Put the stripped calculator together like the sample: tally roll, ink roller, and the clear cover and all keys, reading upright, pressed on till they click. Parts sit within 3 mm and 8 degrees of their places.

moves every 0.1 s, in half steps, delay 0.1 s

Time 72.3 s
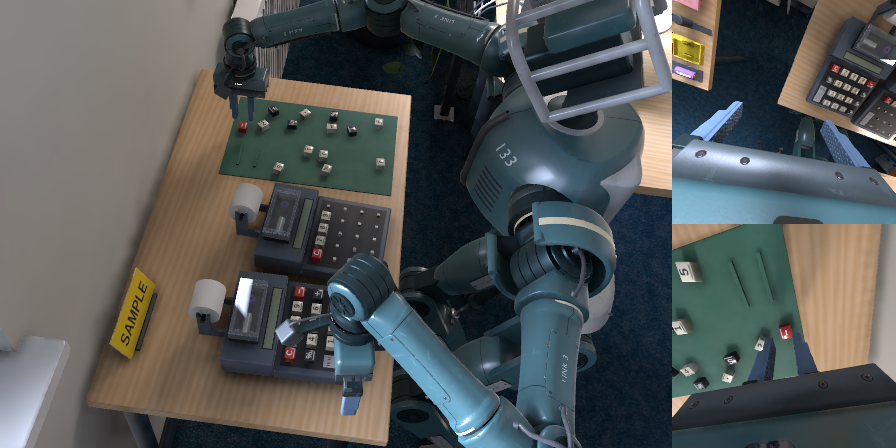C553 R463783535500600499401501513025e536712544 L517727355500600501494499600110e573704315

hold
hold
hold
hold
R498512497
R498524494
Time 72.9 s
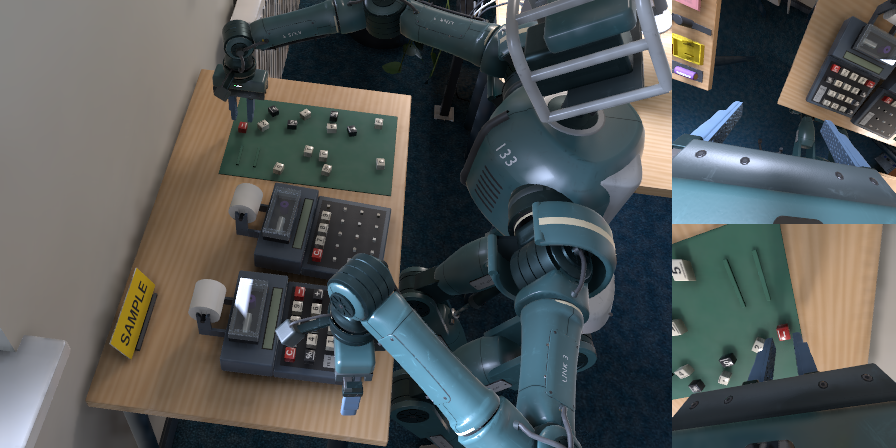C553 R462783535500600500401500513025e535713544 L517727355500600501494499600110e573704315

R498532494
R500530497
R502522499
R500512500500502500484
R500506500
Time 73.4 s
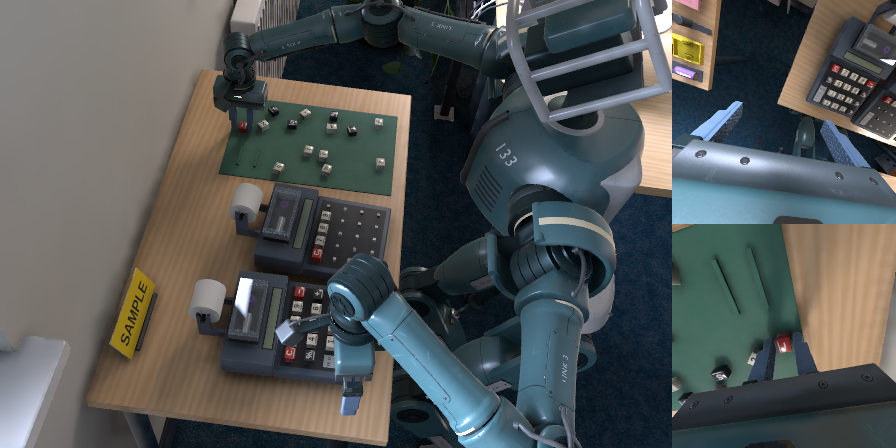C553 R462790534500600500401500513025e535717541 L517727355500600501494499600110e573704315

hold
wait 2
R500498500
R500494500
R505474494
R514456482e510460523
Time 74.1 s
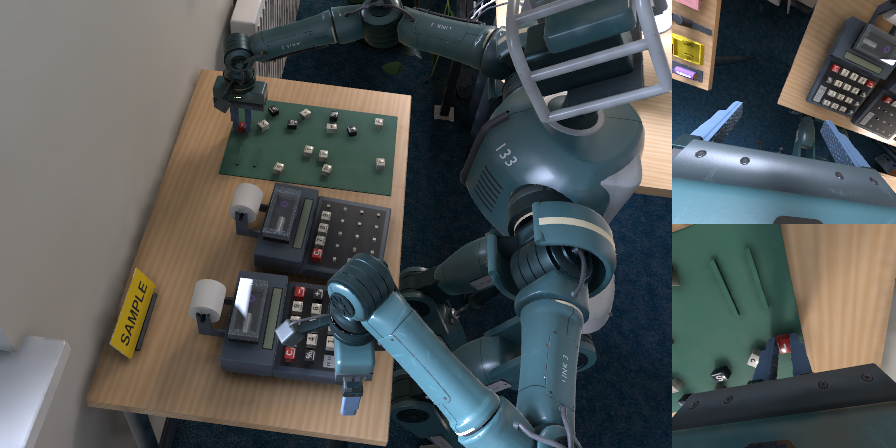C553 R462790534500600500401500514017e534717541 L517727355500600501494499600110e573704315

R538448454e520448540
R562450426
R577460409500502500500
R584470402
R587478397499502498500
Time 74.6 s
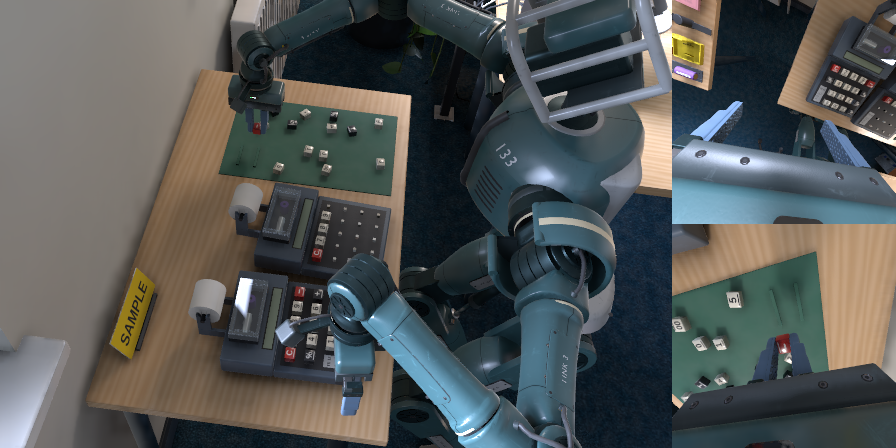C553 R474778520499600500401499514017e540705551 L517727355500600501494499600110e573704315

R588482394499502498500
R588486394499502498500
R588490394499502498500
R586498395499502498500e479488468
R581506401499502498500e473488458
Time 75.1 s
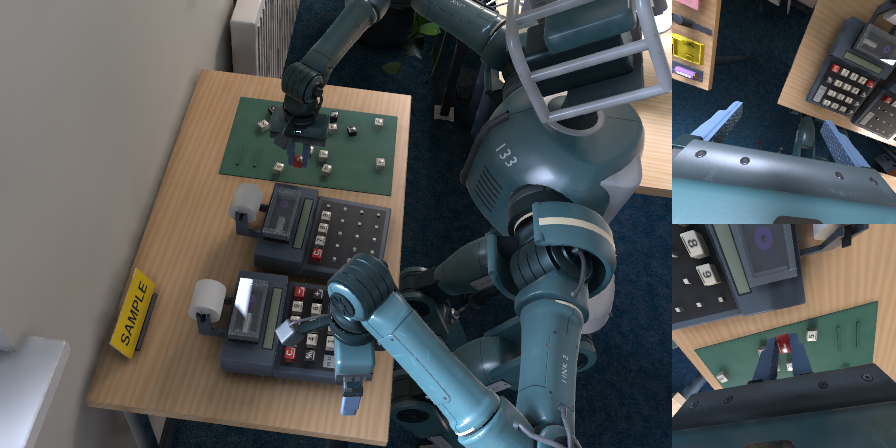C553 R498774492499600500401499516017e541700551 L517727355500600501494499600110e573704315

R562518426
R539526453
R519520478
R505508494
hold
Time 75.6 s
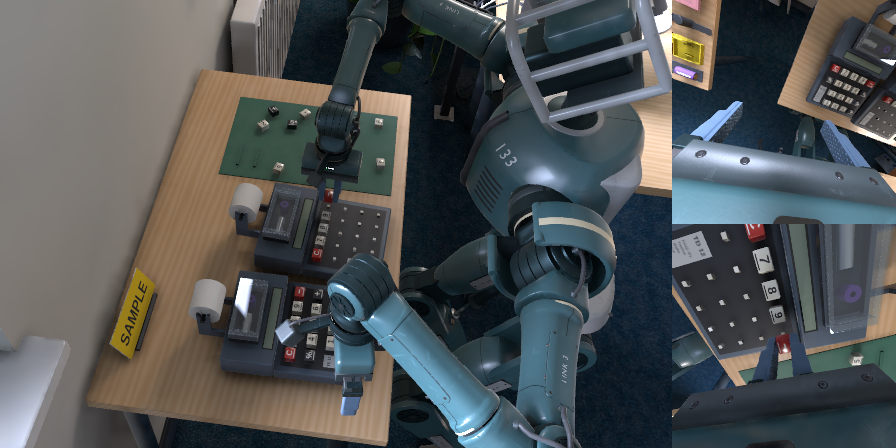C553 R512778475500600500401500517017e535700542 L517727355500600501494499600110e573704315

hold
R499510498
R500520497
R500522497
R499518498
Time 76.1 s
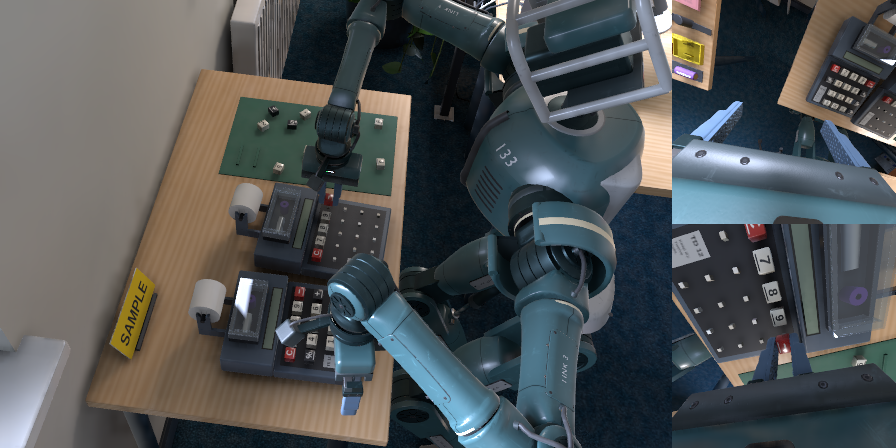C553 R512780475500600500401500517017e535701542 L517727355500600501494499600110e573704315

R500516500
R501518502
R500520500
R500520500
hold
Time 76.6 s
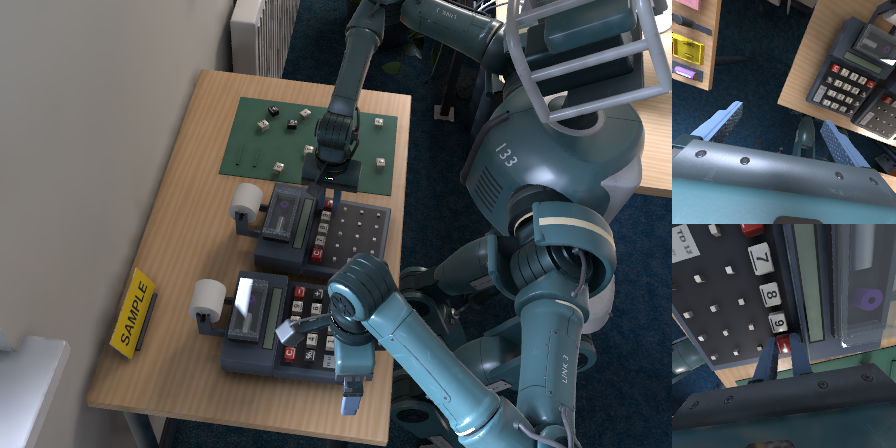C553 R512784474500600500401500517017e534703541 L517727355500600501494499600110e573704315

R500516500
R500508500
R500498500
R500496500
hold
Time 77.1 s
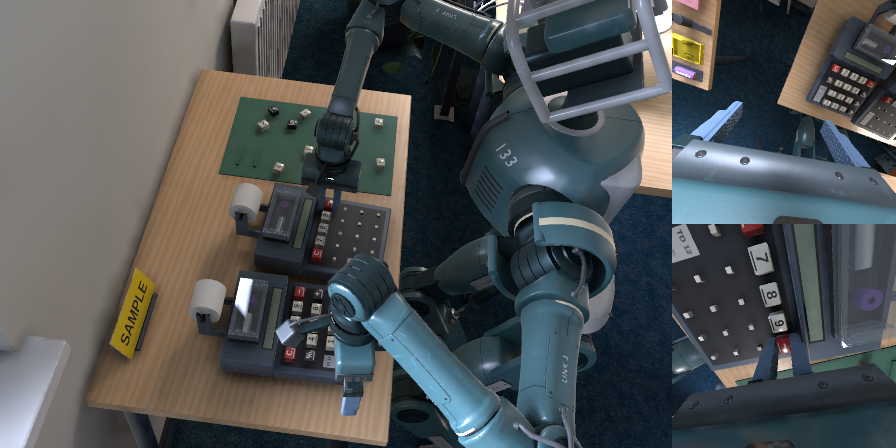C553 R512784474500600500401500517017e534703541 L517727355500600501494499600110e573704315

hold
hold
R500500500
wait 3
R500500500500500500510
R500500500500500500508
hold
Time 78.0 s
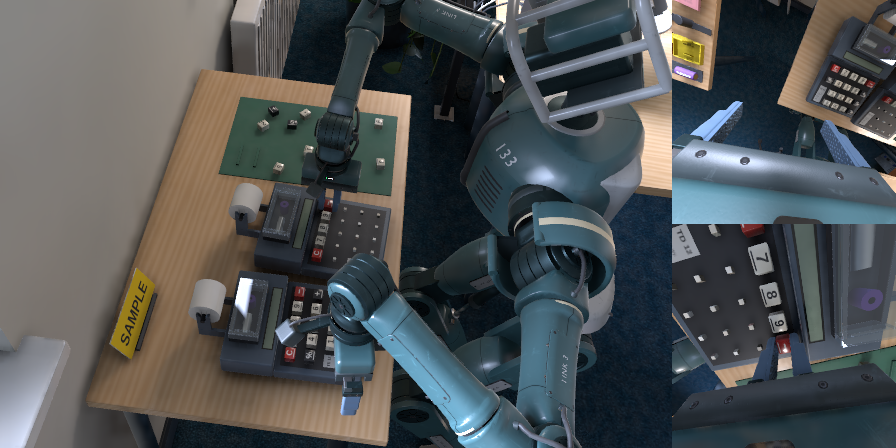C553 R512784474500600500401500517017e534703541 L517727355500600501494499600110e573704315

hold
R500498500
R500480503
R500454510
R501446544
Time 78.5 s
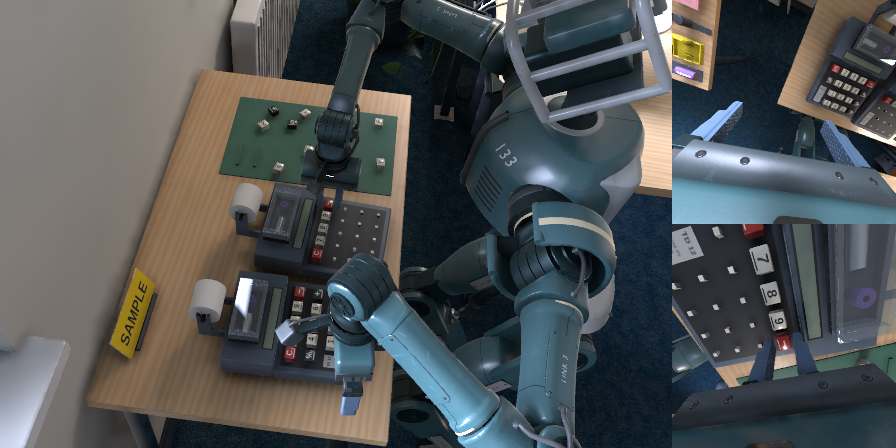C553 R512781475500600500401500517025e535703542 L517727355500600501494499600110e573704315

R502454589
R503472620
R503490630
R504502632e586504581
R504508635e586508568
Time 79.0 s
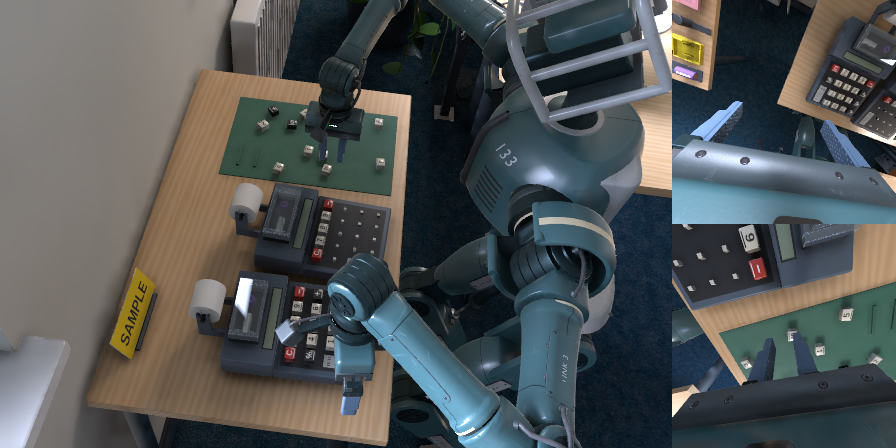C553 R513773502500600499401500517025e550699561 L517727355500600501494499600110e573704315

R504514635e586514558
R505518634e585520549
R505520629e576520538
R504528622e563518527
R501536592
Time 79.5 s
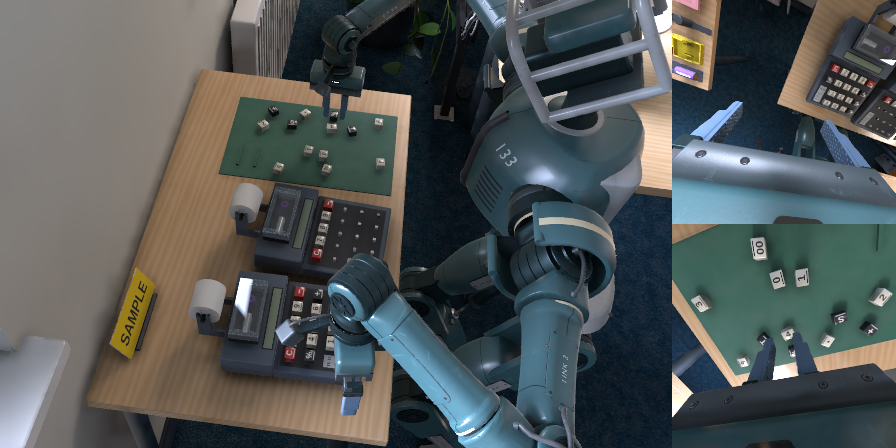C553 R514777538500600499401500517025e573702576 L517727355500600501494499600110e573704315

R502538556
R502526526
hold
R498500501
hold
R500500500
hold
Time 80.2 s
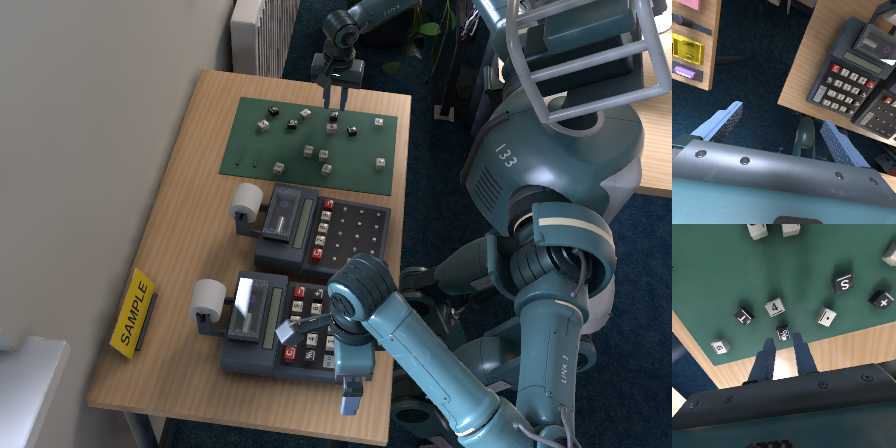C553 R514783549500600500401500517025e579706579 L517727355500600501494499600110e573704315

R502506499
R500518497500502500500
R499528496
R500530497
R502528499
R500520500
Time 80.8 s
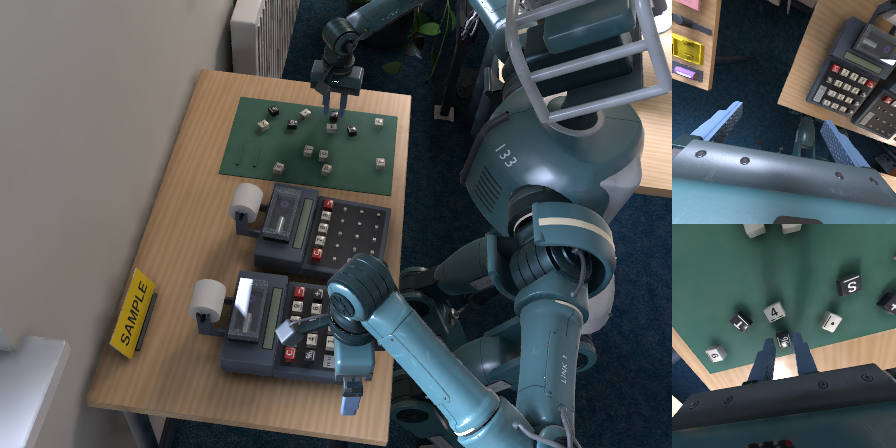C553 R514788548500600500402500518025e578707578 L517727355500600501494499600110e573704315

R500510500500500500484
R500504500
hold
hold
hold
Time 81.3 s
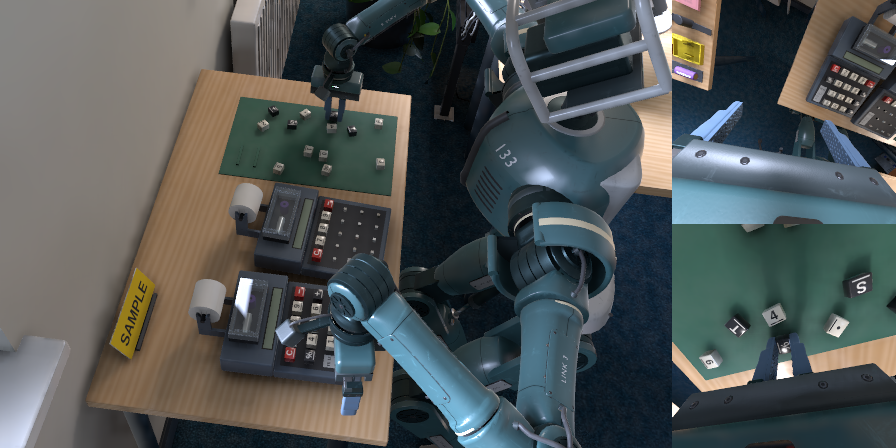C553 R514791548500600500402500518017e577708578 L517727355500600501494499600110e573704315

R500498500
R499488496
R499470486
R501456464
R501452424e474480489
R498456391e448472477
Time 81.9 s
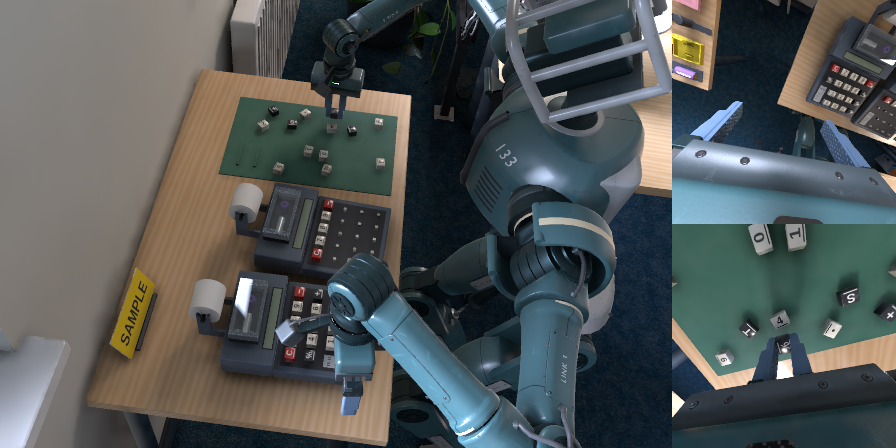C553 R514784542500600500402500518017e577706578 L517727356500600501494499600110e573704315

R501464374
R501474369
R502482366
R502486366
R502488366e413486425
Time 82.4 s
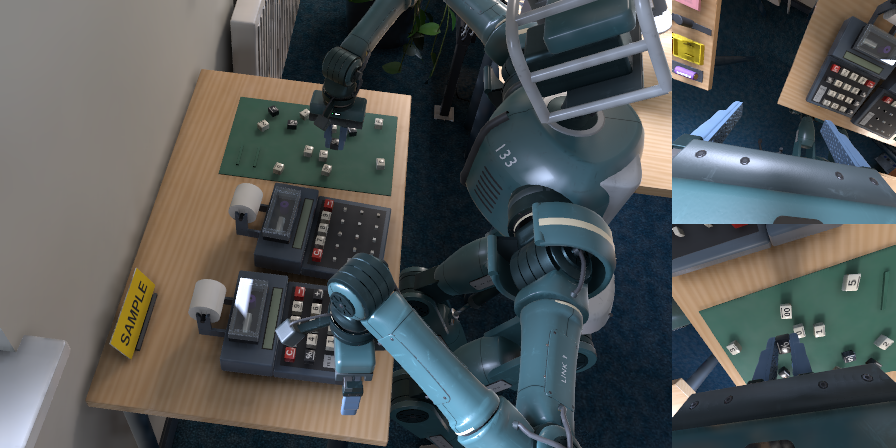C553 R515776508500600500402500517017e558701568 L517727355500600501494499600110e573704315

R499488366e416484415
R499488366e422490406
R502492366e430496400
R502494366498498501500e438498391
R500498367
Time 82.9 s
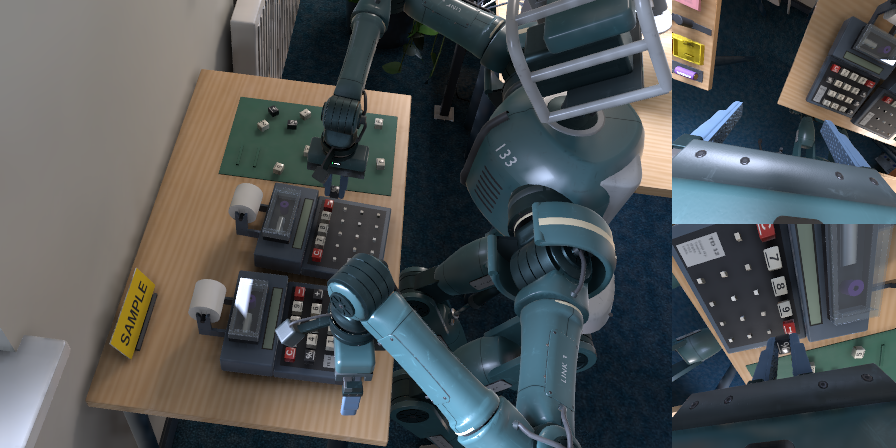C553 R515774472501600500402500517017e536698544 L517727355500600501494499600110e573704315

R500504370
R502512386
R501522419
R499524456
R498514484
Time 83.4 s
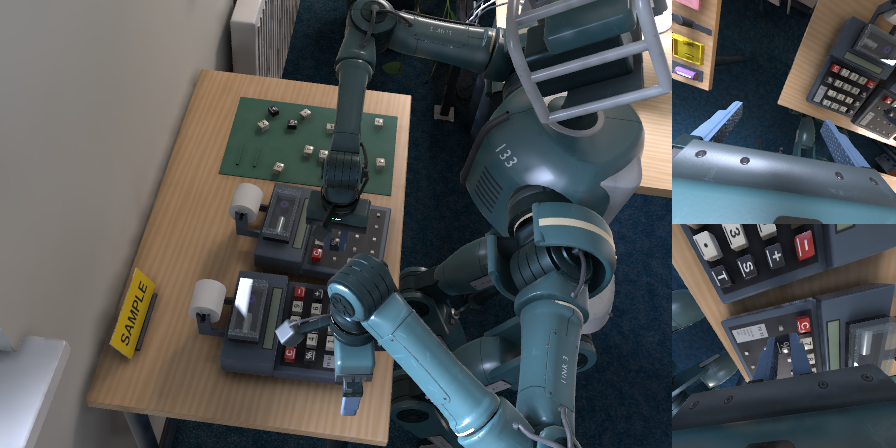C553 R516777443501600500401501517017e526701515 L517727355500600501494499600110e573704315

hold
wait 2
R500500500
R500506500
R503516500
R504524499
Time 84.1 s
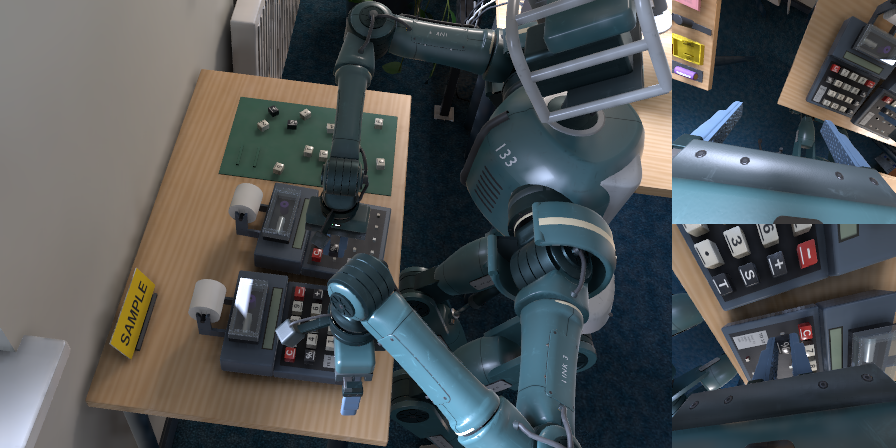C553 R515778442500600500401500517017e526703513 L517727355500600501494499600110e573704315

R504522499
R502518499
R500516500
R500518500
R500520500
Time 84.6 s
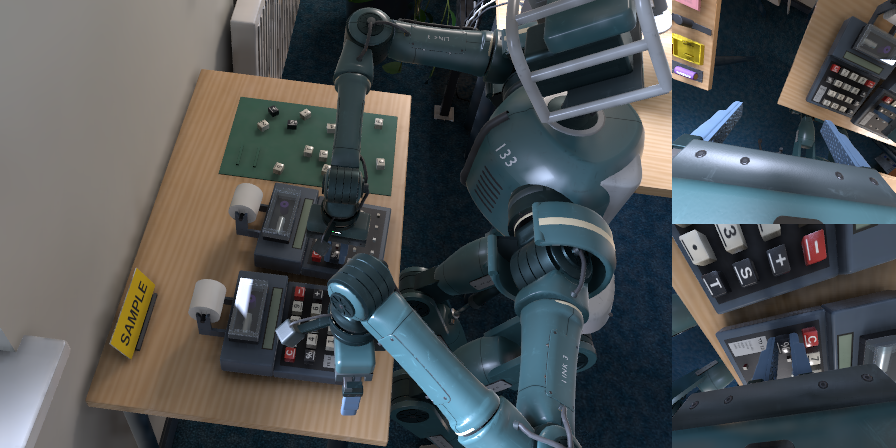C553 R516784442500600500401500517017e525706513 L517727355500600501494499600110e573704315

R500518500
hold
R500512500
R500502500
R500496500
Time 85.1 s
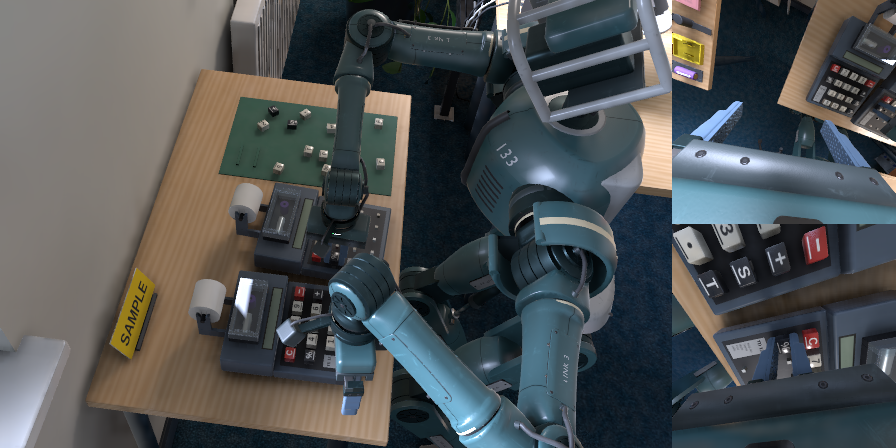C553 R516785442500600500401500517017e525706512 L517727356500600501494499600110e573704315

R500494500
hold
hold
hold
R500500500
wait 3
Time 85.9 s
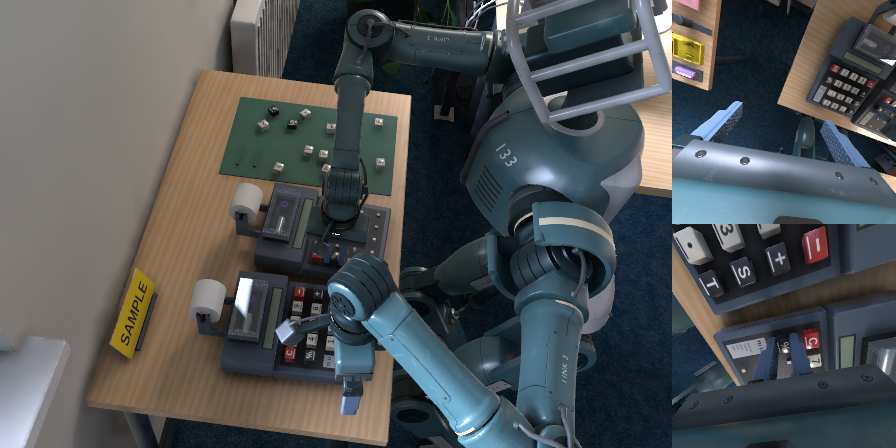C553 R516785442500600500401500517017e525706512 L517727355500600501494499600110e573704315

R500500500500500500510
R500500500500500500508
hold
hold
R501494502
R500474503500496500500
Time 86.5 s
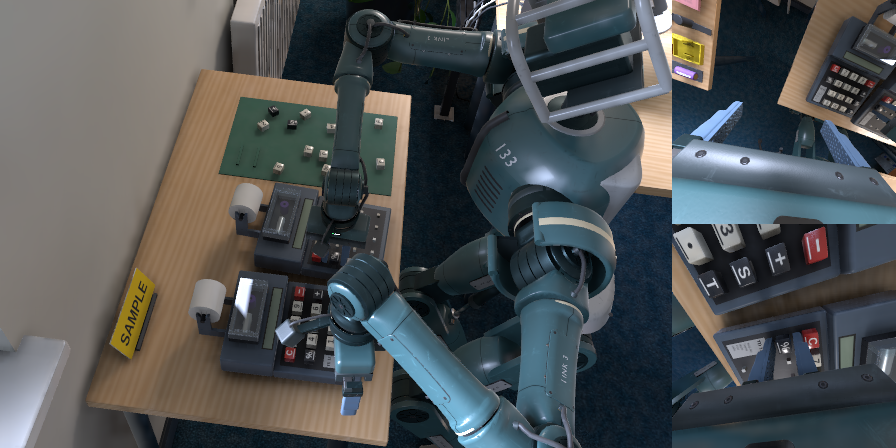C553 R516784442500600500401500517025e525706512 L517727355500600501494499600110e573704315

R498454514500490500500
R499450551500474500500
R499456591500458500500
R498472617502446499500
R497488625502438499500
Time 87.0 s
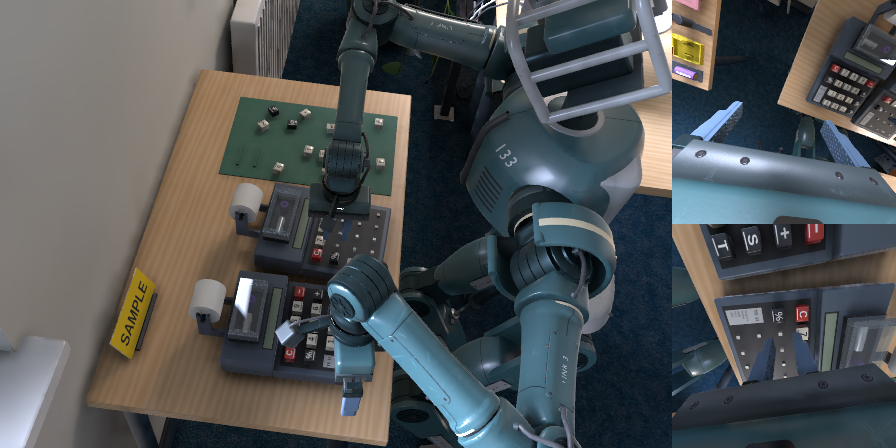C553 R516774452499600500400499498025e528700524 L517727355500600501494499600110e573704315

R495498626502432499500
R496504628500428497500
R498506627502424499500
R498508627500422500500e575502589
R498510627502422499500
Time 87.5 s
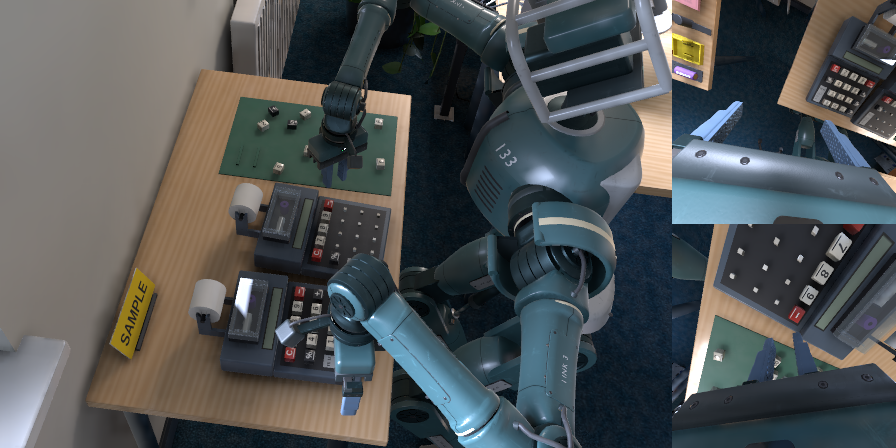C553 R515773486500600500421500439025e543700554 L517727355500600501494499600110e573704315

R495510626502424499500
R495512626502428499500
R497516625502432499500
R497524620500440500500
R498528607500450500500
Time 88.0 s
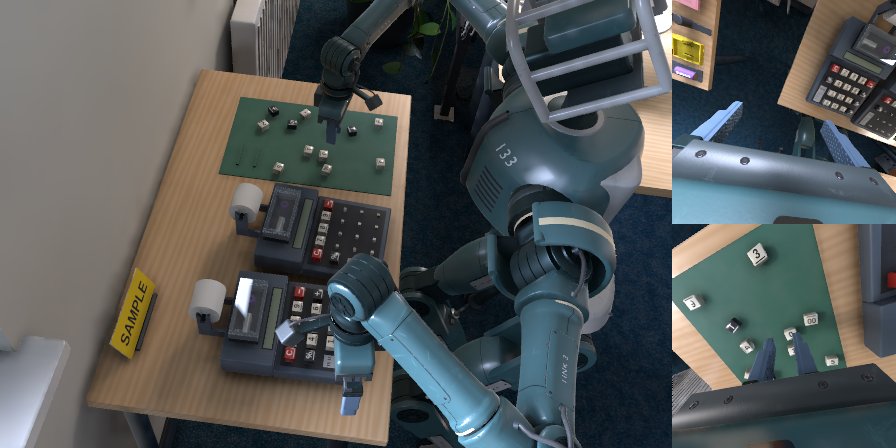C553 R514776521500600500477500403025e565703572 L517727355500600501494499600110e573704315

R498532577502464499500
R498530544503478500500
R499518518
hold
R500500500500500500500
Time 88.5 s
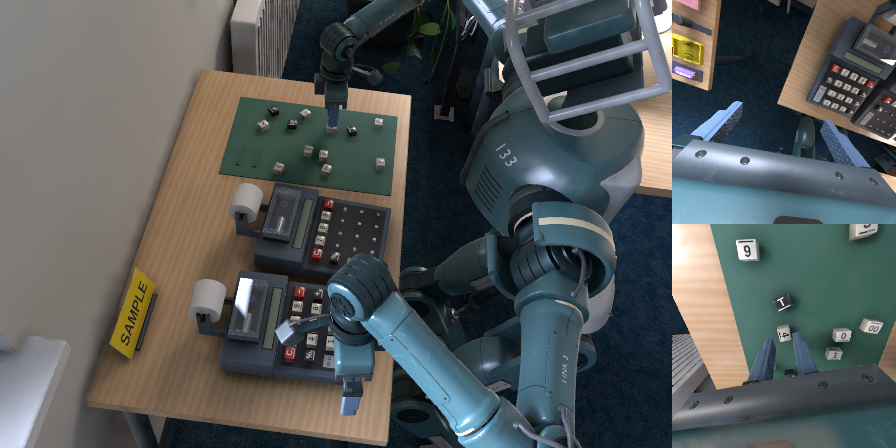C553 R513784538500600500506500400025e574707577 L517727355500600501494499600110e573704315

hold
hold
R500510497e496494498
R502522496
R500530497
R502530499
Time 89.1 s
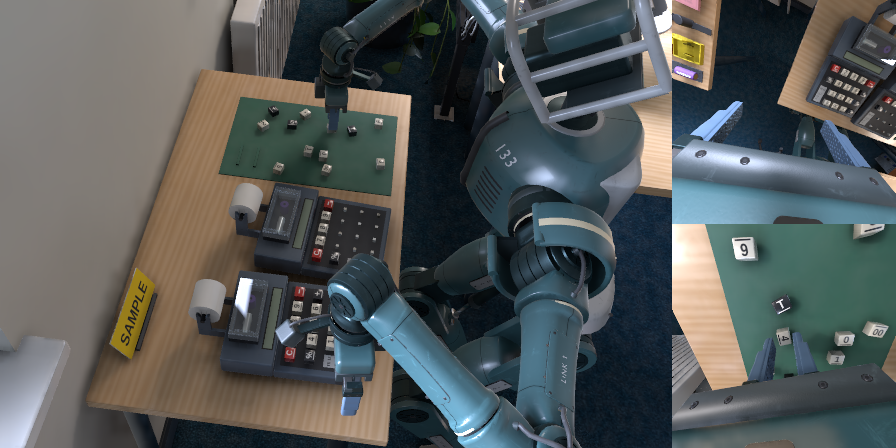C553 R513787538500600500506500400025e573706576 L517727355500600501494499600110e573704315

R502522499
R500512500500502500484
R500506500
hold
hold
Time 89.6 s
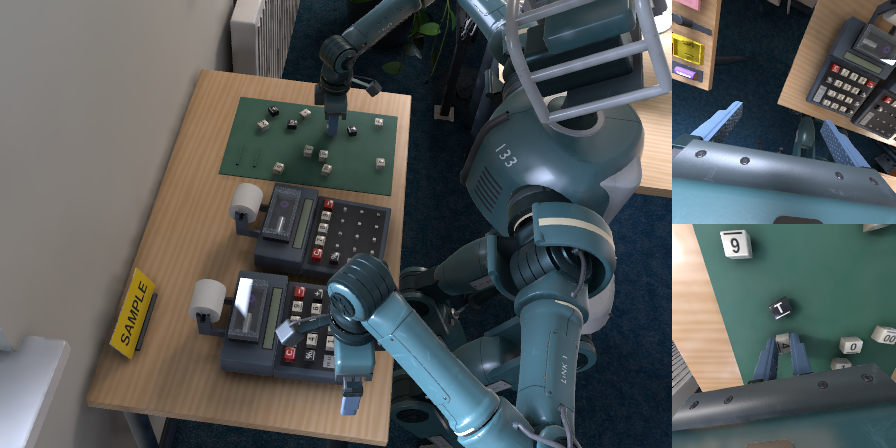C553 R513791538500600500505500400018e572708576 L517727355500600501494499600110e573704315

hold
R500498500
R500494500
R500476493500506500500
R500458477500516500500
R500450440500534500500
R502452403500552500500
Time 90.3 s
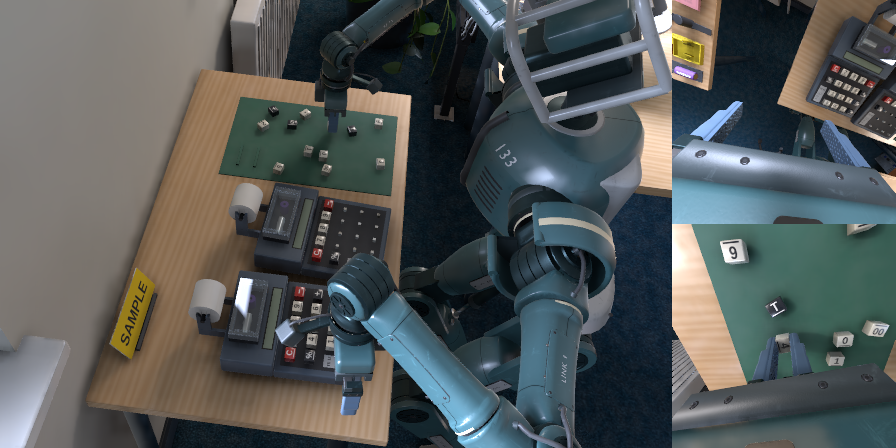C553 R514786536500600500499500400017e572707576 L517727355500600501494499600110e573704315

R504462382500564500500e436478465
R505470374500574500500e425476454
R505478371498582501500e419482443
R504484369498584501500e417488430
R504488369498586501500
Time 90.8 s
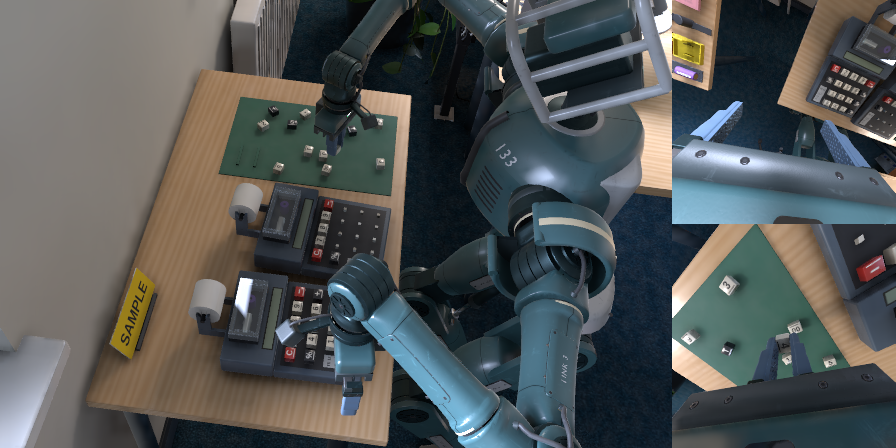C553 R515776505500600501442500418017e554702565 L517727355500600501494499600110e573704315

R504490369498586501500
R505490371498584501500
R507494370498580501500
R505500374498570501500e445498391
R504508382500560500500e455504391
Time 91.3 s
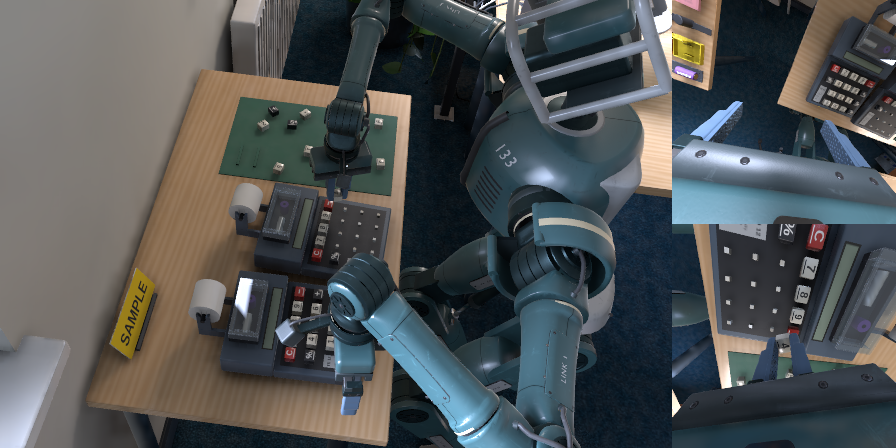C553 R516774470500600500402500482017e534701540 L517727355500600501494499600110e573704315

R502520413500542500500e471512419
R503526448498526501500e485514451
R502518479
R498506494498504501500
hold
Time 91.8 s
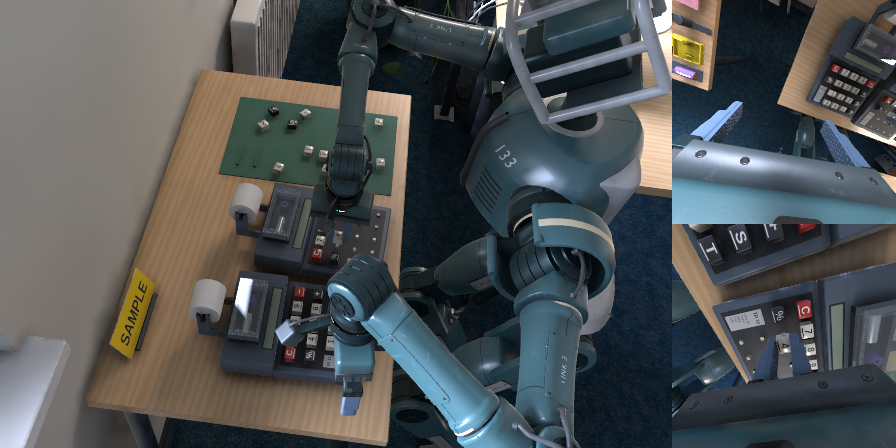C553 R517778450500600500401500516017e527703521 L517727355500600501494499600110e573704315

hold
hold
R501500502
R501506502
R501516502
R503522500
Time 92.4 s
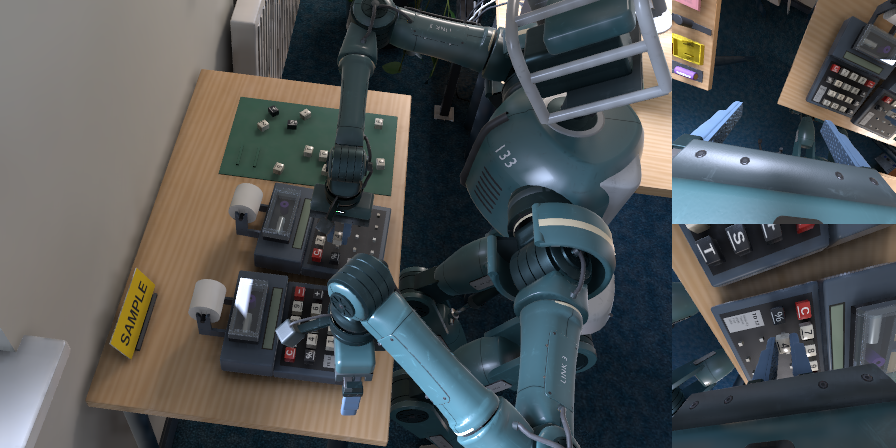C553 R517779450500600500401500517017e527703521 L517727355500600501494499600110e573704315

R502520499
R500516500500498500500
R500516500
R500518500
R501522502
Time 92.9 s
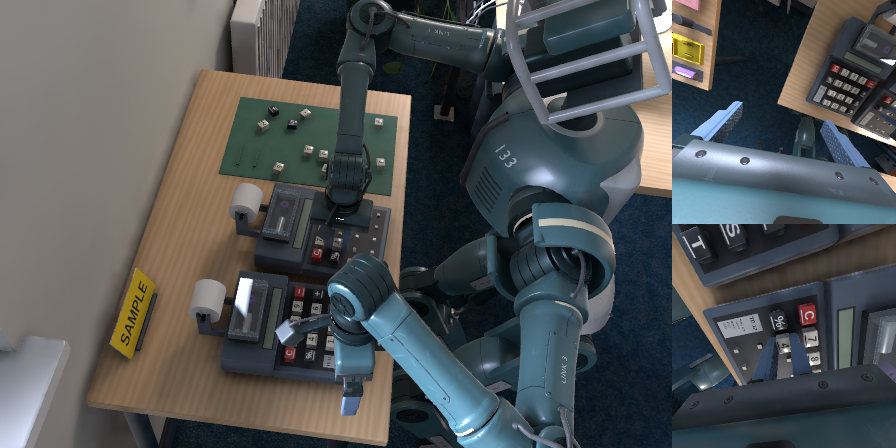C553 R517784450500600500401500516017e527706521 L517727355500600501494499600110e573704315

R501520502
hold
R501512502
R501502502
R501496502
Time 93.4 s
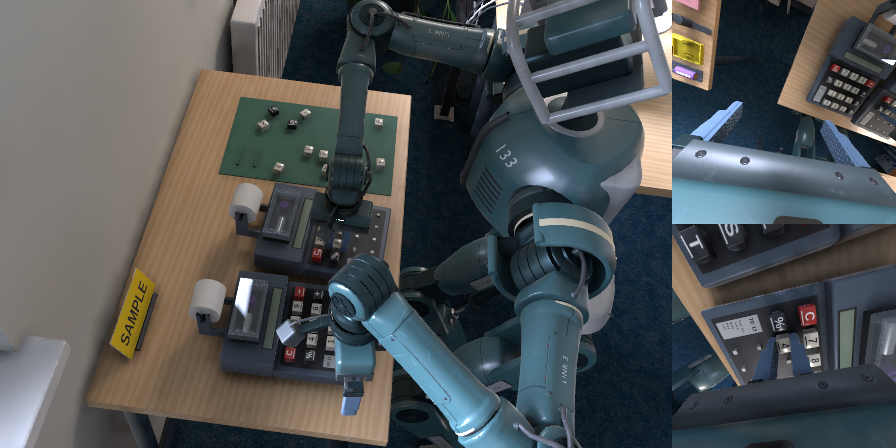C553 R517784450500600500401500516017e527706520 L517727355500600501494499600110e573704315

hold
hold
R500500500500500500500
hold
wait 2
R500500500500500500510
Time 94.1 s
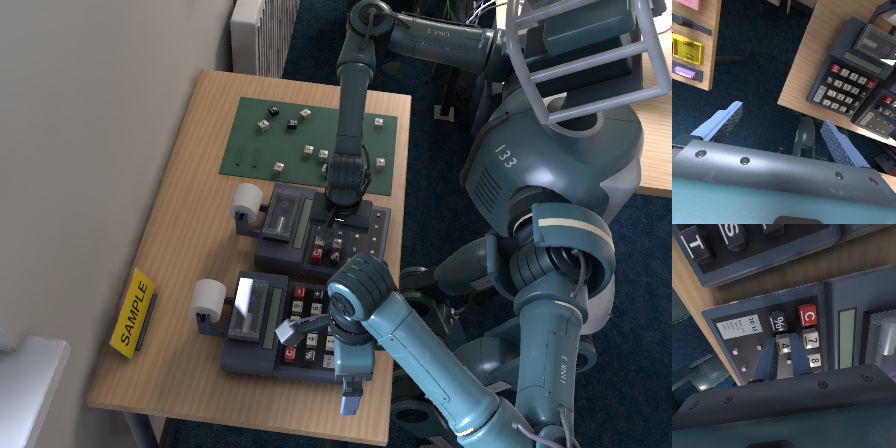C553 R517784450500600500401500516017e527706521 L517727355500600501494499600110e573704315

R500500500500500500508
hold
hold
R501490502500504500500
R498468504500512500500
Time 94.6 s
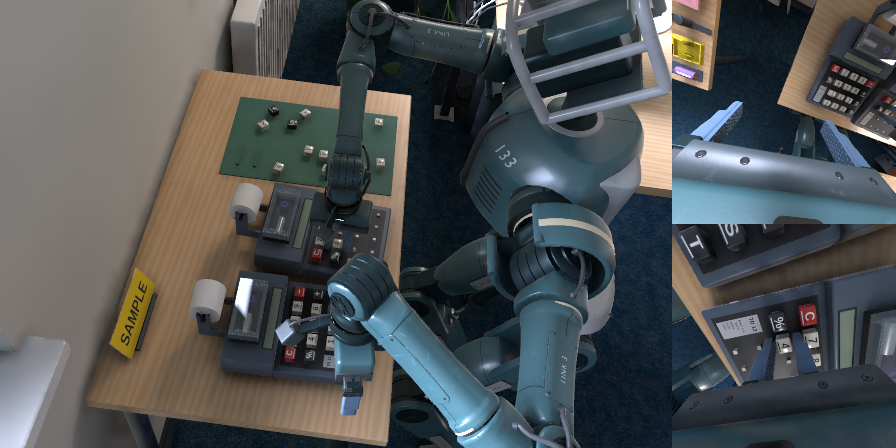C553 R517784450500600500401500516025e527707521 L517727355500600501494499600110e573704315

R491450514501530502500
R478446534501558502500
R470456553500582500500
R465470559499592498500
R465484559500592500500
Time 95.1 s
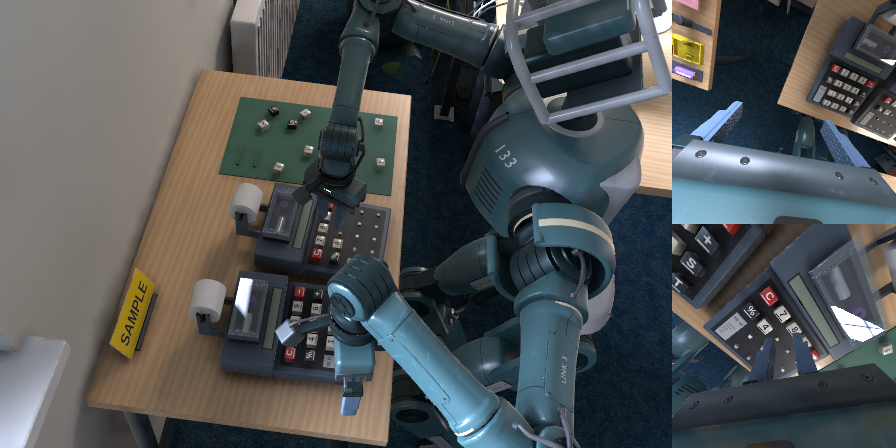C553 R512772458500600500421500561025e529700528 L517727355500600501494499600110e573704315

R465492556500590500500e516486535
R468496554500590500500
R470496553500592500500
R470498553502592499500
R469500551502590499500
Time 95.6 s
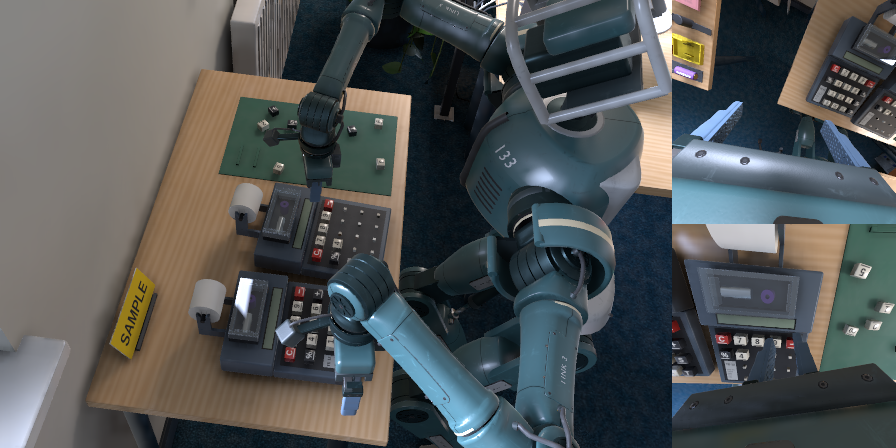C553 R504770473500600499495501600025e534698539 L517727355500600501494499600110e573704315

R470500550501590502500
R471500552501592502500
R470502553500592500500e513496520
R467504552500590500500e512492516
R467508552501590502500
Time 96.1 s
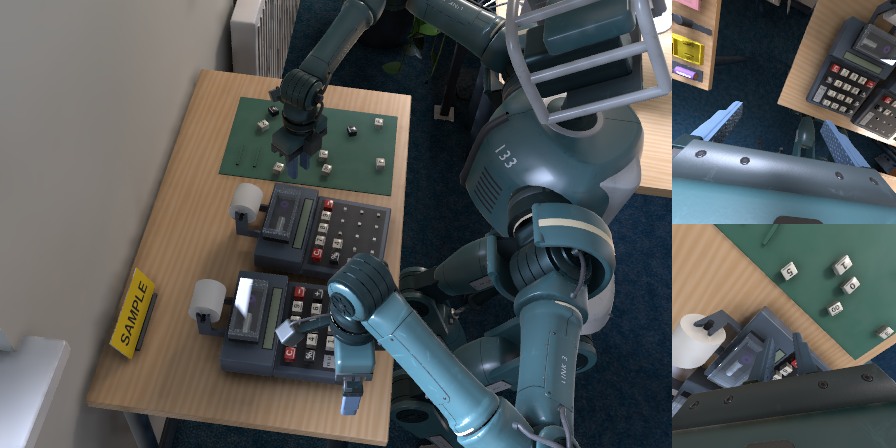C553 R495770487500600500572500570025e538697545 L517727355500600501494499600110e573704315

R468512554501592502500
R469522556500590500500
R468534557500590500500
R472544549500584500500
R481550532501564502500
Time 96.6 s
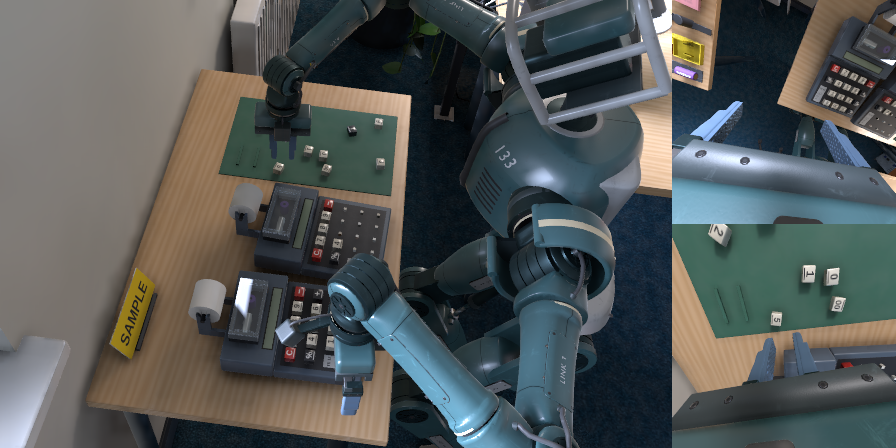C553 R486776502500600500600500492025e540699549 L517727355500600501494499600110e573705316

R491542514501542502500
R496522505500520500500
hold
R502500499
hold
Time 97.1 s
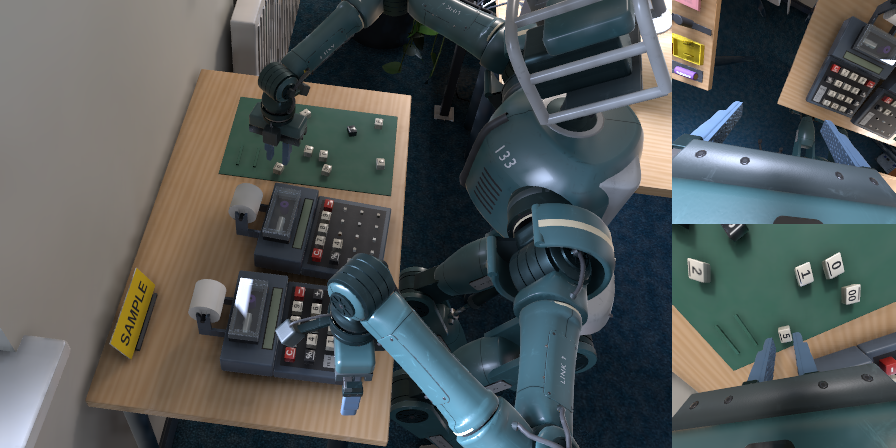C553 R485783505500600500594500466025e539703549 L517727355500600501494499600110e573705316

R502504499
R502516499
R503526498
R500530497
R500526500
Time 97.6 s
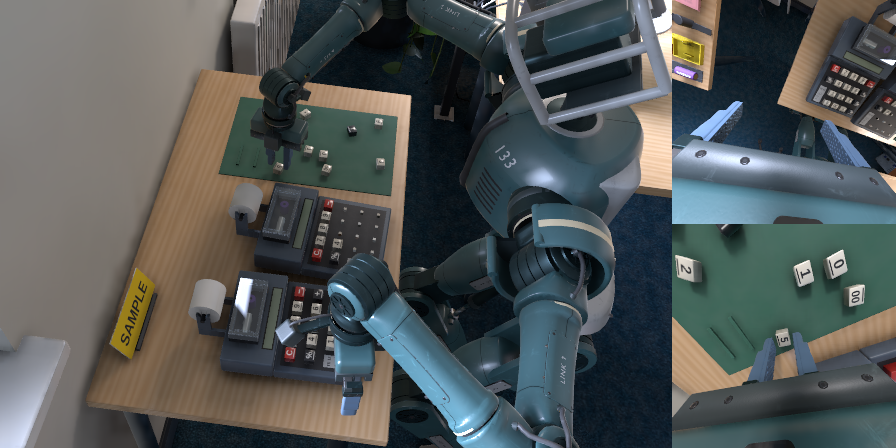C553 R485787504500600500594500466025e539705549 L517727355500600501494499600110e573705316

R500520500
R500512500500500500484
hold
hold
hold
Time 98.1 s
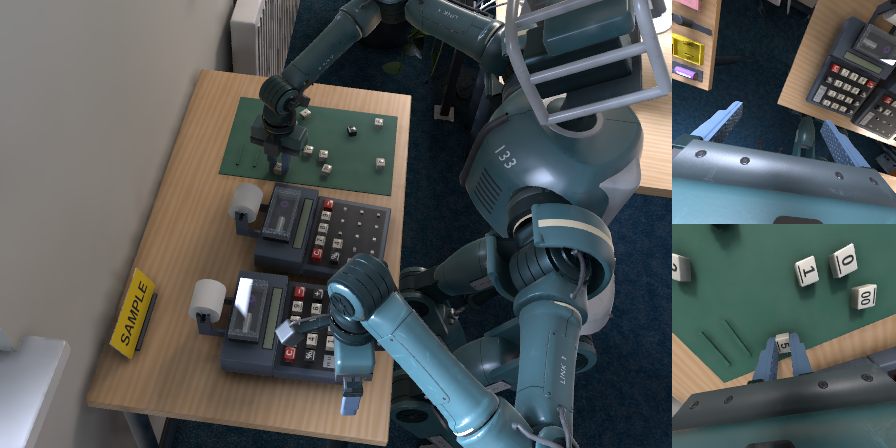C553 R485791504500600500594500466018e538707548 L517727355500600501494499600110e573705316

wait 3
R500496500
R500488500500494500500
R502468499500480500500
R504448495500460500500
R509436486500434500500e505466504
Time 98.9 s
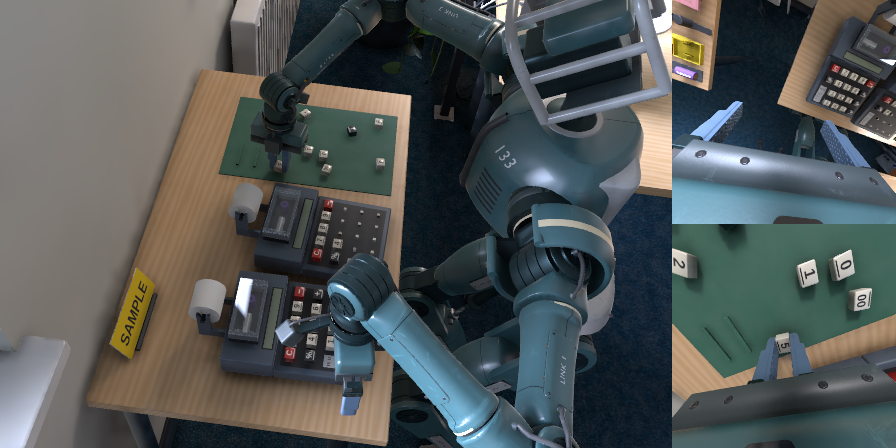C553 R485788504500600500596500473017e539705549 L517727355500600501494499600110e573705316

R515434476500416500500e507462502
R523442468500412500500
R527456460499412498500
R530468457500410497500
R531478454502410499500
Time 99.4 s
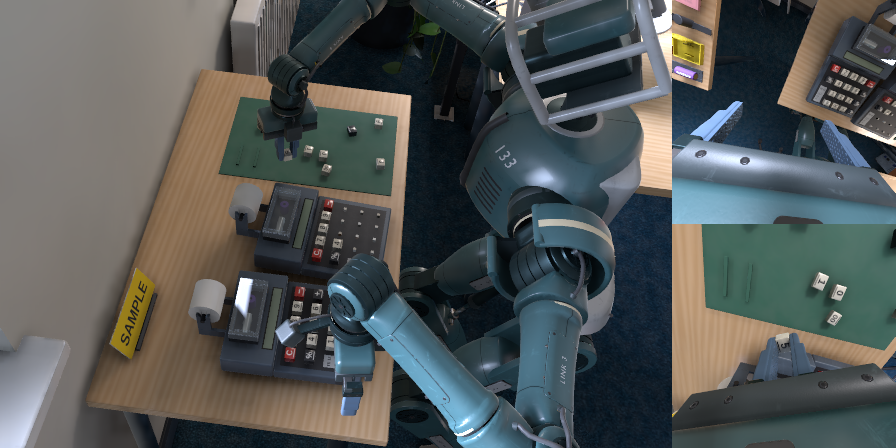C553 R490772497500600500590500544017e540698550 L517727355500600501494499600110e573705315

R532486453500410500500
R534492452499412498500
R532498453499412498500
R532500453500410500500e490496483
R534500452500410500500e488496481
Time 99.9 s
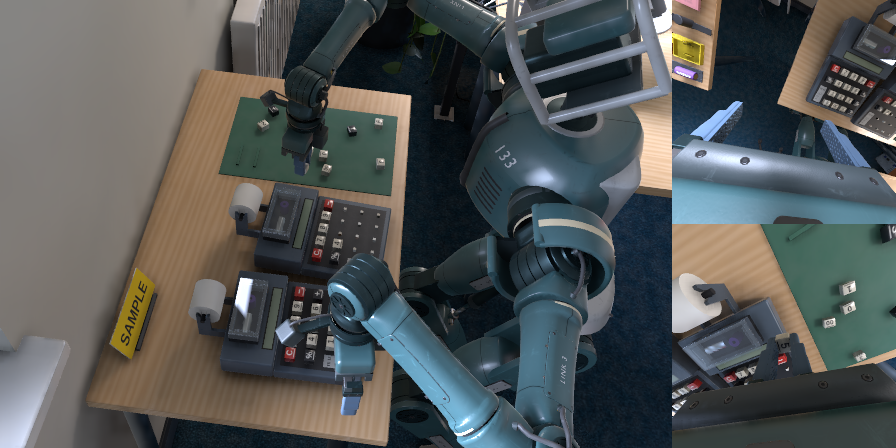C553 R499768485500600500527500596017e538697546 L517727355500600501494499600110e573704316

R534500452499412498500e487500480
R534502452499412498500e487504480
R535504451499412498500e485504474
R536506448500412500500
R537512447500410500500
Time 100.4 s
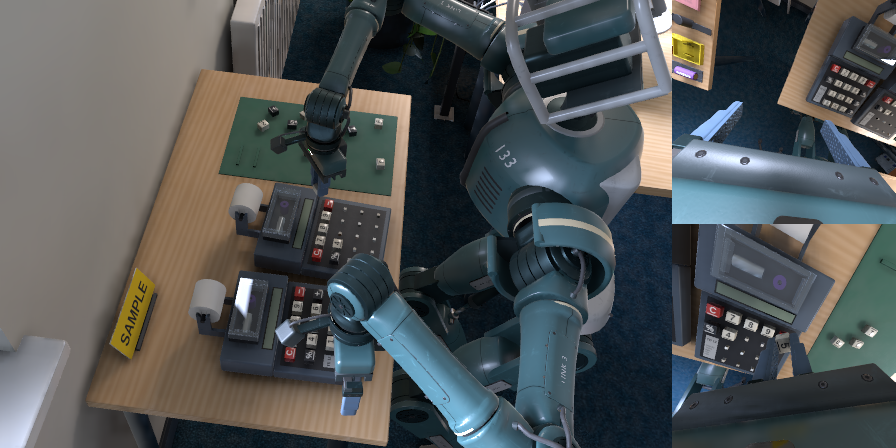C553 R508769472500600500447500585017e534697540 L517727355500600501494499600110e573704315

R541522444499410498500
R537530450497418500500
R527536462498438501500
R514534479500460500500
R506520491500480500500
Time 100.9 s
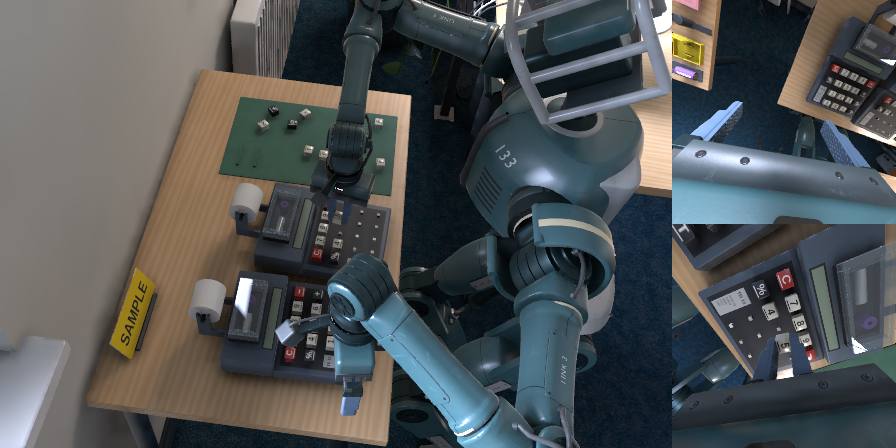C553 R518775459500600500403500525017e530702530 L517727355500600501494499600110e573704315

R502506499
hold
hold
R500512500
R501524502
